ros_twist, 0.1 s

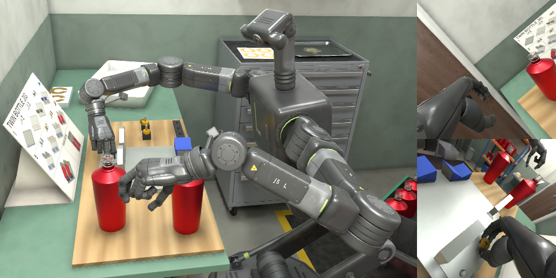R 597 -125 51, 0 0 -100, -27 96 0, 18, tips 15 31 124, 23 65 125, 4 63 125, -10 40 60, -21 39 55. L 512 397 238, 42 -8 -91, -89 15 -42, 40, tips 15 -19 124, 24 -75 126, 7 -74 125, -10 -40 66, -21 -39 59. Base. Camera 536 1123 762, -19 -87 -46, -98 19 5

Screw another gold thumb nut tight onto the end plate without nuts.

right_twist: {linear: {x: 0.000, y: 0.000, z: 0.000}, angular: {x: 0.00, y: 0.00, z: 0.00}}
right_gripper: {position: 0.003}
right_thumb: {thumb_x: 0.000, thumb_y: 0.000, thumb_z: 0.000}
right_index: {index_x: 0.000, index_y: 0.000, index_z: 0.000}
right_middle: {middle_x: 0.000, middle_y: 0.000, middle_z: 0.000}
right_ring: {ring_x: 0.001, ring_y: 0.009, ring_z: -0.015}
right_little: {little_x: -0.004, little_y: 0.011, little_z: -0.012}
left_twist: {linear: {x: 0.000, y: 0.000, z: 0.000}, angular: {x: 0.00, y: 0.00, z: 0.00}}
left_gripper: {position: 0.040}
left_thumb: {thumb_x: 0.000, thumb_y: 0.000, thumb_z: 0.000}
left_index: {index_x: 0.000, index_y: 0.000, index_z: 0.000}
left_middle: {middle_x: 0.000, middle_y: 0.000, middle_z: 0.000}
left_ring: {ring_x: 0.000, ring_y: 0.000, ring_z: 0.000}
left_little: {little_x: 0.000, little_y: 0.000, little_z: 0.000}
cmd_vel: {linear: {x: 0.000, y: 0.000}, angular: {z: 0.00}}
